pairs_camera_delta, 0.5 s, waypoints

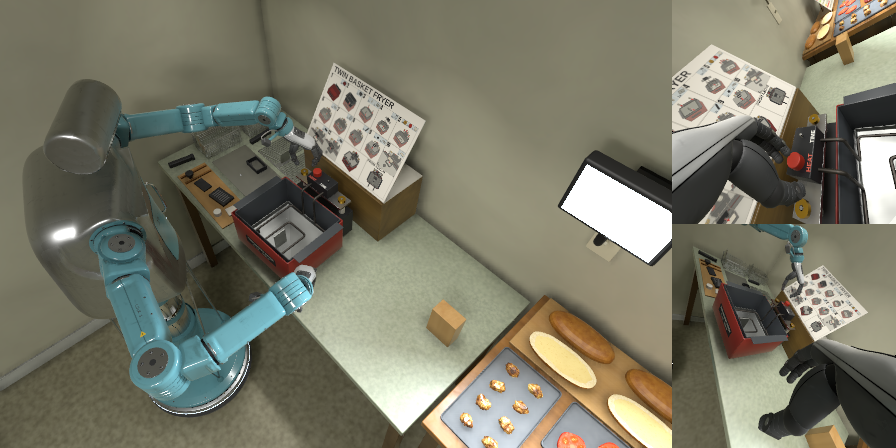R -83 181 1141, 0 62 79, 25 -76 60, 58, tips 15 10 124, 21 84 125, 4 83 125. L -104 -210 1518, 1 62 79, -100 -3 3, 40, tips 15 -20 124, 21 -75 126, 4 -75 125. Base. Camera 2139, -1 -62 -78

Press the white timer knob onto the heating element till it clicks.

R: position x=+0 y=+0 z=+0 grip=+1 thumb thumb_x=+0 thumb_y=+0 thumb_z=+0 index index_x=+0 index_y=+0 index_z=+0 middle middle_x=+0 middle_y=+0 middle_z=+0 | L: position x=-183 y=+35 z=+42 rotation rx=+0.1 ry=+15.2 rz=+19.3 grip=+2 thumb thumb_x=+0 thumb_y=+1 thumb_z=+0 index index_x=+0 index_y=-1 index_z=+0 middle middle_x=+0 middle_y=-1 middle_z=+0 | base forward=+0 left=+0 turn_left=+0.0
